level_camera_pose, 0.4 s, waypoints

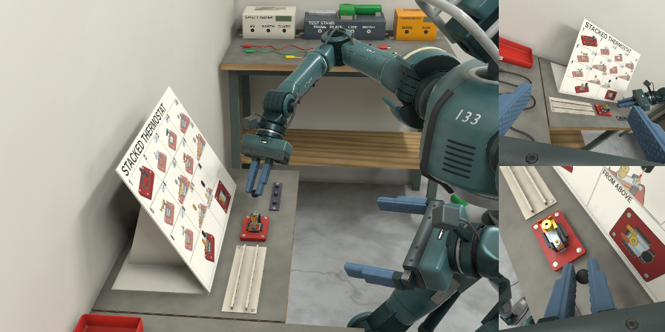R -3 694 1227, -29 77 -57, -89 0 45, 15. L 160 486 718, -78 23 58, 48 -37 79, 110. Base. Camera 754, -1 46 89, 100 2 0
R499673557471577443411500545015 L540621430422523558548463579110 B500500500

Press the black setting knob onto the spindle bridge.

R502672546476577440407500537009
